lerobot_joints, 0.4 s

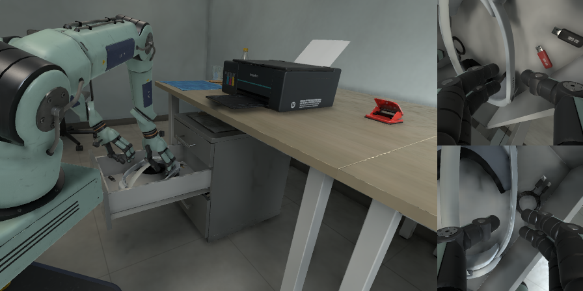R joints -10 76 -8 75 -61 35 143, 721 -141 125, 22 -17 -96, -18 -97 13, 32, tips 0 -28 176, 15 26 178, -15 26 178. L joints 1 84 -11 56 28 44 -142, 767 74 115, 17 -52 -84, 14 85 -50, 32, tips 0 28 177, 15 -26 178, -15 -27 178. Torso joints 297. Camera -209 -575 673, 91 18 -38, 22 -97 7
{"right_j1.pos": -10.4, "right_j2.pos": 76.5, "right_j3.pos": -8.3, "right_j4.pos": 75.1, "right_j5.pos": -60.8, "right_j6.pos": 34.8, "right_j7.pos": 143.5, "right_grip.pos": 21, "right_thumb_x.pos": 0.0, "right_thumb_y.pos": -28.0, "right_thumb_z.pos": 176.4, "right_index_x.pos": 15.2, "right_index_y.pos": 26.5, "right_index_z.pos": 178.0, "right_middle_x.pos": -15.2, "right_middle_y.pos": 26.0, "right_middle_z.pos": 177.8, "left_j1.pos": 1.4, "left_j2.pos": 83.5, "left_j3.pos": -11.2, "left_j4.pos": 56.0, "left_j5.pos": 28.3, "left_j6.pos": 43.7, "left_j7.pos": -141.5, "left_grip.pos": 21, "left_thumb_x.pos": 0.0, "left_thumb_y.pos": 28.3, "left_thumb_z.pos": 176.6, "left_index_x.pos": 15.2, "left_index_y.pos": -26.2, "left_index_z.pos": 177.9, "left_middle_x.pos": -15.2, "left_middle_y.pos": -26.8, "left_middle_z.pos": 178.2, "t1.pos": 297.2}

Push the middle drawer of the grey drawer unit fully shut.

{"right_j1.pos": -23.0, "right_j2.pos": 70.2, "right_j3.pos": -12.6, "right_j4.pos": 92.0, "right_j5.pos": -66.5, "right_j6.pos": 30.3, "right_j7.pos": 155.7, "right_grip.pos": 21, "right_thumb_x.pos": 0.0, "right_thumb_y.pos": -28.1, "right_thumb_z.pos": 176.1, "right_index_x.pos": 15.2, "right_index_y.pos": 26.6, "right_index_z.pos": 177.9, "right_middle_x.pos": -15.2, "right_middle_y.pos": 25.8, "right_middle_z.pos": 177.7, "left_j1.pos": 1.1, "left_j2.pos": 76.1, "left_j3.pos": -10.3, "left_j4.pos": 65.7, "left_j5.pos": 29.0, "left_j6.pos": 41.6, "left_j7.pos": -142.9, "left_grip.pos": 22, "left_thumb_x.pos": 0.0, "left_thumb_y.pos": 28.3, "left_thumb_z.pos": 176.7, "left_index_x.pos": 15.2, "left_index_y.pos": -25.8, "left_index_z.pos": 177.9, "left_middle_x.pos": -15.2, "left_middle_y.pos": -27.3, "left_middle_z.pos": 178.1, "t1.pos": 294.8}
